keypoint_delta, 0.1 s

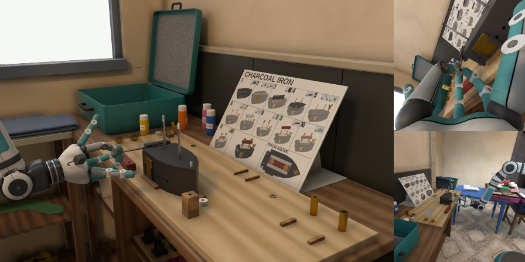R -214 334 921, 84 -9 54, -17 89 42, 9, tips 0 -9 147, 113 -37 129, 8 10 144, -10 13 146, -113 -37 129. Base. Camera 428, 0 29 96, 100 1 0

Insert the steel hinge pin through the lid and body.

R505501503498507504501490496t500510495m495495496r506493495l499499499 B500500500
